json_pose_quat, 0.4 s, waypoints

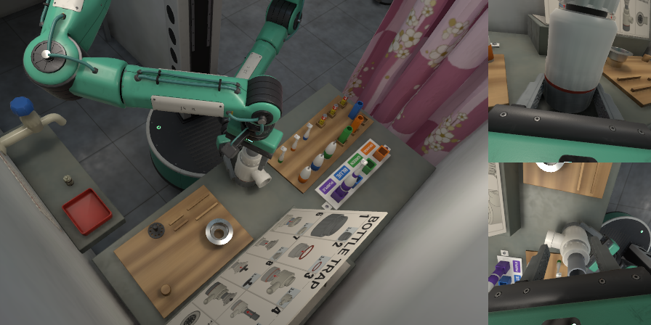R 572 -215 984, 0 -1 -100, -85 -53 1, 64. L 538 -175 820, 97 -24 -9, -24 -97 1, 71. Base. Camera 887 -514 1696, -37 34 -86, 52 85 11
{"right": {"position": [0.572, -0.215, 0.984], "rotation": [0.007, 0.874, -0.486, 0.002], "gripper": 0.064}, "left": {"position": [0.538, -0.175, 0.820], "rotation": [0.084, 0.734, -0.087, 0.668], "gripper": 0.071}, "base": [0.000, 0.000, 0.000]}

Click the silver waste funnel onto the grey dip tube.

{"right": {"position": [0.656, -0.326, 0.892], "rotation": [0.008, 0.935, -0.355, 0.004], "gripper": 0.085}, "left": {"rotation": [0.085, 0.734, -0.086, 0.668], "gripper": 0.064}}
